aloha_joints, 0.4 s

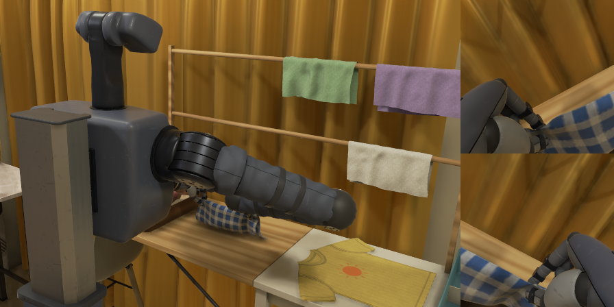R joints 56 55 -91 127 -9 -69 103, 515 -161 91, 45 15 -88, 89 -10 44, 0, tips 14 38 124, 17 52 126, 7 45 63, -10 43 56, -22 42 51. L joints 69 36 -102 117 -4 -65 105, 536 32 89, 40 -25 -88, -89 10 -43, 0, tips 13 -38 124, 18 -52 126, 7 -45 63, -10 -43 56, -22 -41 51. Torso joints 699. Base. Camera -715 -689 680, 86 43 -28, 46 -89 4
[1.196, 0.630, -1.782, 2.035, -0.074, -1.138, 1.830, 0.00, 0.013, -0.038, 0.124, 0.018, -0.052, 0.126, 0.007, -0.045, 0.063, -0.010, -0.043, 0.056, -0.022, -0.041, 0.051, 0.971, 0.954, -1.583, 2.210, -0.165, -1.200, 1.806, 0.00, 0.014, 0.038, 0.124, 0.017, 0.052, 0.126, 0.007, 0.045, 0.063, -0.010, 0.043, 0.056, -0.022, 0.042, 0.051, 0.699, 0.000, 0.000, 0.000]

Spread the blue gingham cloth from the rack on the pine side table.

[1.110, 0.639, -1.816, 2.054, -0.267, -1.179, 1.896, 0.00, 0.017, -0.051, 0.119, 0.020, -0.036, 0.120, 0.007, -0.045, 0.063, -0.010, -0.043, 0.057, -0.022, -0.041, 0.051, 0.873, 0.946, -1.617, 2.215, -0.368, -1.237, 1.876, 0.00, 0.016, 0.052, 0.119, 0.019, 0.038, 0.120, 0.007, 0.045, 0.063, -0.010, 0.043, 0.056, -0.021, 0.041, 0.051, 0.698, 0.000, 0.000, 0.000]
